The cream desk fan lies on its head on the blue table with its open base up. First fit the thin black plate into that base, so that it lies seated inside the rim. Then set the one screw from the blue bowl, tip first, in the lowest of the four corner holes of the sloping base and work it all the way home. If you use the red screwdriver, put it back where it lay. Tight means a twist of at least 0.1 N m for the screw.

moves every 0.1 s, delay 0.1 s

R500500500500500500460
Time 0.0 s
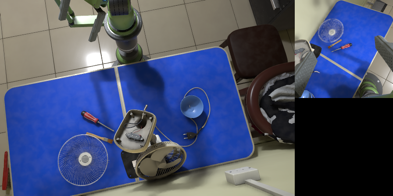C579 R448662332459569441419502559104

R499502497500503498460
R497505492500508496460
R495509484501515492460
R493513477501522489461
R492517472501527487500
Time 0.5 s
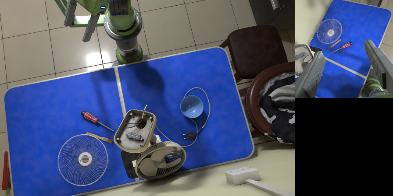C579 R446664328457573447428507569062

R493519470500529486500
R495519470500529486500
R496520470499529486500
R497521469499530487500
R498522469499530488500
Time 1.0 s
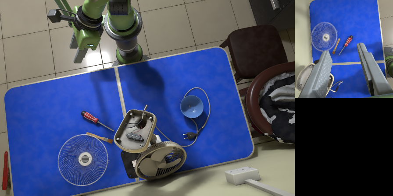C579 R444674313454584469471519594044

R499523469499530488500
R500524469499530488500
R500524470499530488500
R501524470499530488500
R501525469499531488500
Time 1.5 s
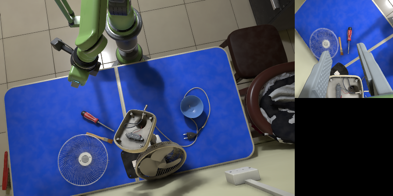C579 R444685299462592491525520595044

R502525469500531488500
R503526468500531489500
R503526468499531489500
R504526467499531489500
R504526467499531489500
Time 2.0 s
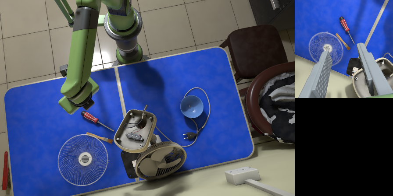C579 R445697283480598506572511569044

R505527466499531489500
R506527466499531489500
R507528466499531489500
R506529465500532489500
R507530465500532490500
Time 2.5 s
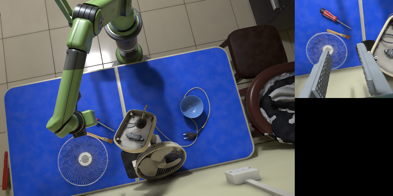C579 R448710267503599510597495523044

R507531464500533490500
R508532465501533490500
R509532466501533490500
R511534467502533490500
R511536468503532490500
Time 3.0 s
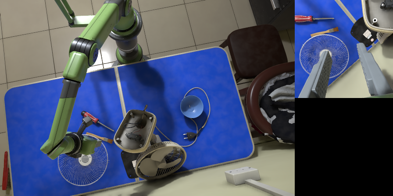C579 R452725250524597505593479469044

R512538470504532489500
R513540471505532488500
R514543473506533488500
R515547475507533488500
R517549477507532488500
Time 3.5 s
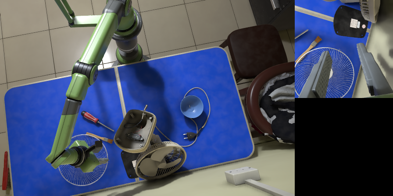C579 R458745237542591496558470424044

R519552479508532487500
R521553481508532487500
R523554483509531486500
R525552485509531486500
R528552485509531486500
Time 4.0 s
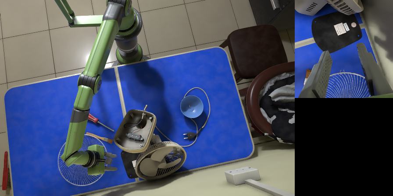C579 R468770228556581483505476403044

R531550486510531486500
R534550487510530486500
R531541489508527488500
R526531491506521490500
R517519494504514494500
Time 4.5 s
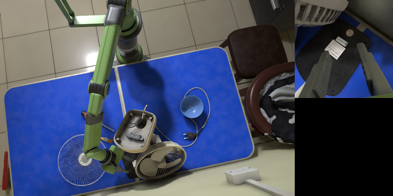C579 R483792222561572467456496410044

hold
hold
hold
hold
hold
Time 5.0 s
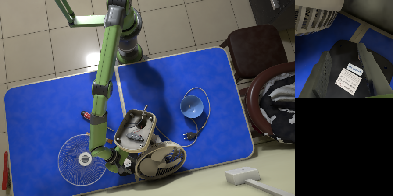C579 R486795221561571463448500415044

R496500499501501501500
R491501498502503503500
R483501497504506506500
R478501497505507508500
R479500497505507507500
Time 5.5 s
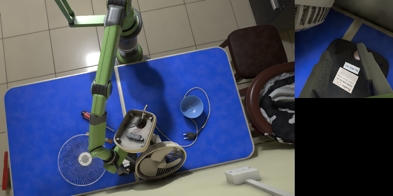C579 R482796220555575463444500417044

R484501498503505506500
R491501499
hold
hold
hold
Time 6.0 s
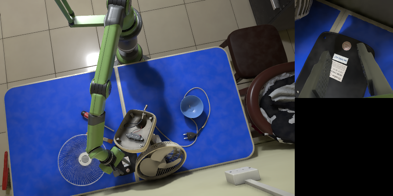C579 R476796219548580463439499420044

R500500500501500500500
R500501500
R501502500
R501505500
R500506500
R500507500
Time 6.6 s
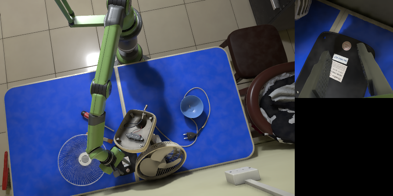C579 R476797219548580464439500420044

R500506500
R500506500
R500507500
R500507500
R500500500
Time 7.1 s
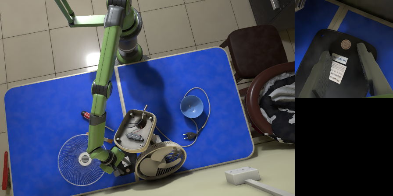C579 R476800219548580464439500420044

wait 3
R500500500
hold
hold
R500501500
R501502501
R504502504499502499500
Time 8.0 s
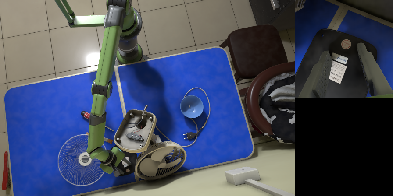C579 R476800219548580464439500420044

R508503510498503498500
R512503520498505497500
R514503528497507497500
R512503538497509496500
R507503546497509496500
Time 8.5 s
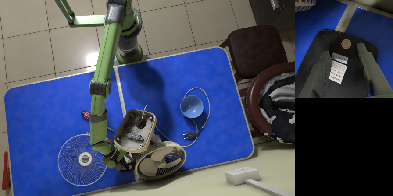C579 R480799225548576457434500425044

R500503552498508497500
R495504555499505499500
R494504557500503500500
R494504558501501501500
R494504559502500502500
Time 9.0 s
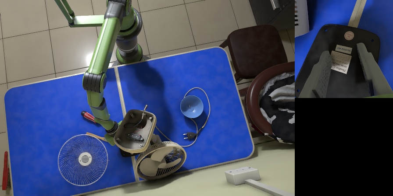C579 R480799248546572449426500433044

R492505558503499502500
R488505558503498502500
R485505557503497502500
R483505557503497502500
R482505556503497502500
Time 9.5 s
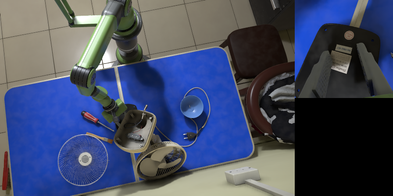C579 R474799274545574450426499432044

R482505556
R482505556503498502500
R484505557503498502500
R485505556503498503500
R487505557504499503500
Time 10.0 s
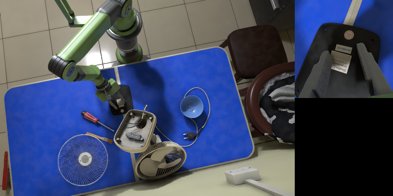C579 R465800299545576453428499430044

R489505557505500503500
R493505552505501504500
R496505548505501504500
R499505537504501503500
R499505526503501502500
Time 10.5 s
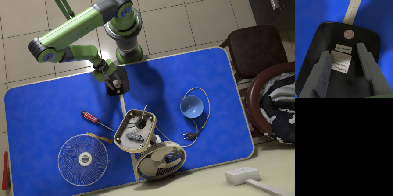C579 R460800324541580457428499431043

R500505514
R500505506502500502500
hold
hold
hold
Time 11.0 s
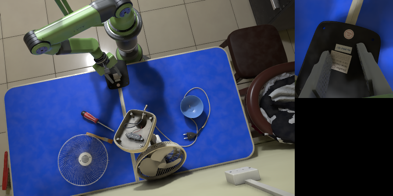C579 R460800331539582458427499432043

R496505501502501501500
R491505502504503503500
R483505502505505505500
R478506503507506506500
R475506504507507506500
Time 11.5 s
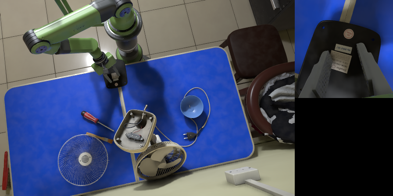C579 R457800332534585460424500435043

R475506505508507506500
R479506505506505505500
R484505504505504504500
R490505502
hold
